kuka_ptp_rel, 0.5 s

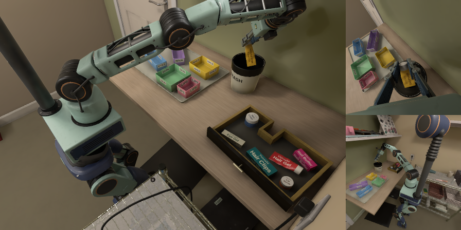R joints 34 64 10 28 31 90 87, 699 -196 231, 29 58 -76, 89 -45 0, 26. Torso joints 364. Base. Camera -81 -650 712, 41 54 -73, 75 -65 -7

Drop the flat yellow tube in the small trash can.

PTP_REL {A1 0.66, A2 0.33, A3 0.02, A4 10.05, A5 0.09, A6 -8.60, A7 -6.12}
GRIP(21.6)
